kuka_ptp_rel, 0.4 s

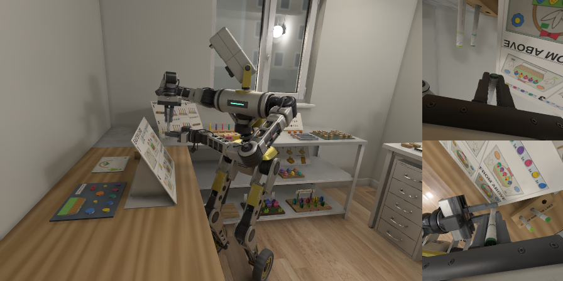R joints 115 82 -89 135 -74 98 -147, 304 -284 252, 13 5 -99, 38 -92 0, 12. L joints 56 -3 -98 102 -33 -39 -92, 307 -286 181, 39 -92 1, 92 39 0, 14. Torso joints 357. Base. Camera 1081 583 495, -76 -58 -29, -61 79 4

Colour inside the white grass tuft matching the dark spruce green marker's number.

R: PTP_REL {A1 1.71, A2 -1.47, A3 2.23, A4 -1.77, A5 2.96, A6 2.64, A7 0.58}
R: GRIP(0.2)
L: GRIP(0.4)
